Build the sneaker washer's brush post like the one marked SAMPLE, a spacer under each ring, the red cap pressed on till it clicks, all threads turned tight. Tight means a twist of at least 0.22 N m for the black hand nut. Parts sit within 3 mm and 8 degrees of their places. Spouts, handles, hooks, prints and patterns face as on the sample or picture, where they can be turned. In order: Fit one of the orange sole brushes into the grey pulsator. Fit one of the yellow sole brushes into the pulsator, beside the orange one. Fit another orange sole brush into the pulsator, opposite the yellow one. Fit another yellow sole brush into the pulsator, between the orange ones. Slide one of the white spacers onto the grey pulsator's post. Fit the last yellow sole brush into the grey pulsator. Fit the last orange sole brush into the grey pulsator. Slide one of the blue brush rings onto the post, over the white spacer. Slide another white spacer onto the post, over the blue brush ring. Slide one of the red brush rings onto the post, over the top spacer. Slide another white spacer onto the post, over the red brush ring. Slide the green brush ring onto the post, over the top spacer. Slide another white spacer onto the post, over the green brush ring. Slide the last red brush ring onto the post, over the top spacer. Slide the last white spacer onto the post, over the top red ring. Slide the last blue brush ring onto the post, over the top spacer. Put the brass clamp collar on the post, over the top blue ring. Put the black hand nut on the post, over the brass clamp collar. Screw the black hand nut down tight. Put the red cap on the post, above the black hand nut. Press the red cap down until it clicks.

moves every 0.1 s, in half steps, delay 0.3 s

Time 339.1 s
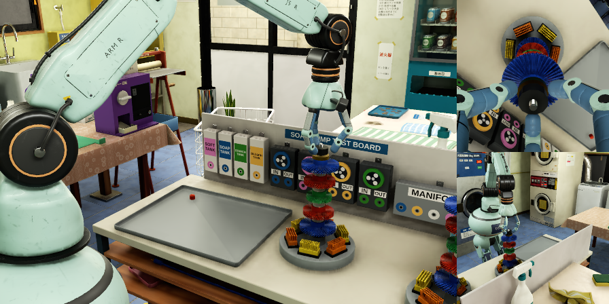C519 R551585501500600500402500522036t500474646i523513646m478513646e479491464

R500500500500542500500t500501500i499500500m501499500
R500500500500582500500t500503498i496498498m507496498
R500500500500606500500t500506497i492495496m511494496
R500500500500614500500t500508497i489494495m512493495
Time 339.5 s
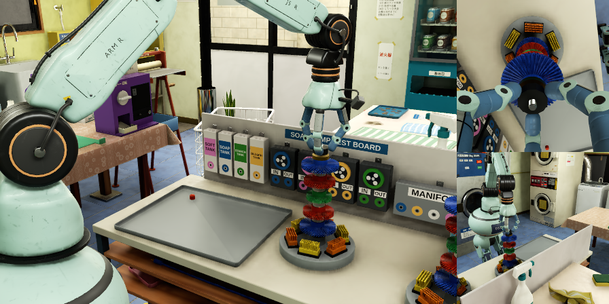C519 R551585501500600500400500493032t500478647i520511646m477513647e479491464

R500500500500616500500m509493496
R500500500500614500500
R500500500500614500500
R500500500499618501500i489496496
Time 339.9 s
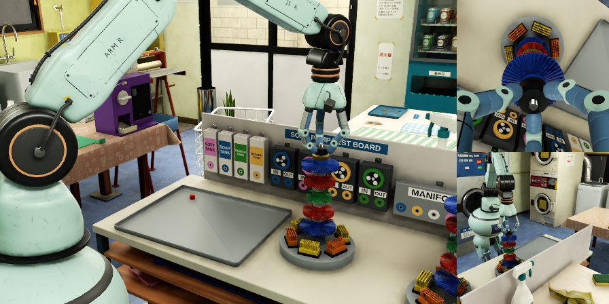C519 R551585501500600500425500566027t500479646i519510646m481512646e479491464

R501500499499616501500
R501500499499616499500
R501500499499616499500
R501500499500616500500
